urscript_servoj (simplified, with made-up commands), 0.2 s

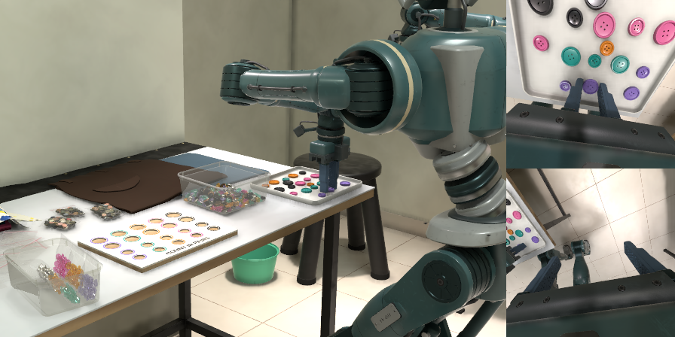R joints 109 73 -92 124 -76 100 -125, 352 -298 221, 0 0 -100, -5 -100 0, 110. L joints 86 14 -106 106 81 -74 101, 355 -2 19, 0 0 -100, 13 -99 0, 27. Torso joints 303. Base. Camera -876 1332 602, 72 -63 -29, -66 -75 1
right: servoj([1.9026, 1.2694, -1.6136, 2.1592, -1.3328, 1.7406, -2.1850])
right: rq_move(0)
left: servoj([1.4971, 0.2526, -1.8558, 1.8577, 1.4102, -1.3002, 1.7706])
left: rq_move(193)
set_torso([0.303])
set_base([0.000, 0.000, 0.0000])

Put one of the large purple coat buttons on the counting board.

right: servoj([1.9028, 1.2689, -1.6135, 2.1595, -1.3327, 1.7407, -2.1841])
left: servoj([1.5308, 0.2896, -1.8276, 1.9050, 1.4417, -1.3286, 1.7826])
left: rq_move(205)
set_base([0.000, 0.000, 0.0002])
